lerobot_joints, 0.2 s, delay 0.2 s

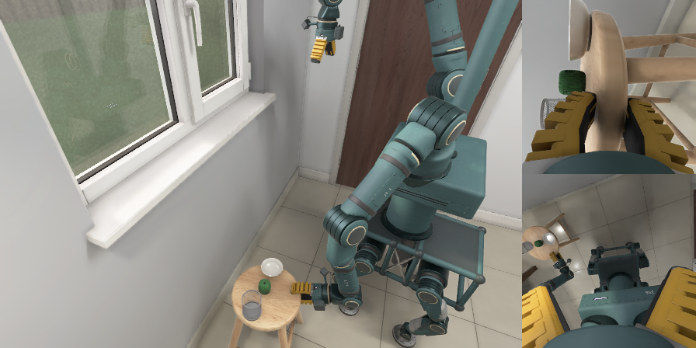R joints -29 23 6 96 -19 74 43, 465 12 1085, 0 0 -100, 0 -100 0, 87. L joints 67 109 -17 71 -37 -92 -95, 287 454 375, 89 36 -28, -26 -10 -96, 28. Torso joints 11. Camera 62 1020 1336, 45 -68 -58, -83 -55 0
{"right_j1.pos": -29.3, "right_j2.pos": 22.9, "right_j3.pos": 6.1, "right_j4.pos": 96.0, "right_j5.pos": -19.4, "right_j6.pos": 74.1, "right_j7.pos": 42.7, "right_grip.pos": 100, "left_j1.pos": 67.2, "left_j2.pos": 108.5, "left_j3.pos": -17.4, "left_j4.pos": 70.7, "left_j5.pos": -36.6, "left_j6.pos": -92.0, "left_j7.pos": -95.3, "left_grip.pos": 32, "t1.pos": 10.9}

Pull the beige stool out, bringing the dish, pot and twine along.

{"right_j1.pos": -29.3, "right_j2.pos": 22.7, "right_j3.pos": 6.1, "right_j4.pos": 96.3, "right_j5.pos": -19.4, "right_j6.pos": 73.9, "right_j7.pos": 42.7, "right_grip.pos": 100, "left_j1.pos": 65.9, "left_j2.pos": 108.3, "left_j3.pos": -19.5, "left_j4.pos": 76.1, "left_j5.pos": -38.2, "left_j6.pos": -94.8, "left_j7.pos": -98.3, "left_grip.pos": 2, "t1.pos": 11.3}
